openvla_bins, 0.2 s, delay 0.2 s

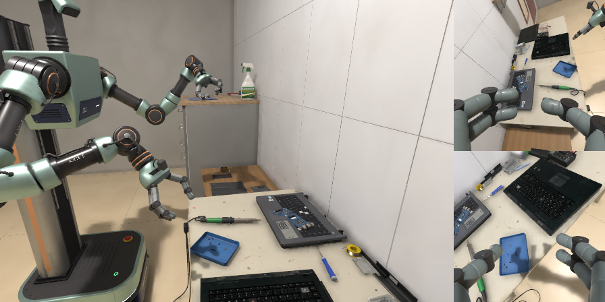R -132 153 669, 64 77 4, -52 47 -71, 70, tips 0 -44 144, 12 43 145, -12 43 145. L -62 -251 1058, 43 76 -49, -89 45 -9, 26, tips 0 22 130, 12 -21 131, -12 -21 130. Camera 575, -1 -95 -30

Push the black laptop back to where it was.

127 127 128 128 128 128 142 128 128 128 128 128 128 128 128 128 128 128 128 128 128 128 54 128 128 128 128 128 128 128 128 128
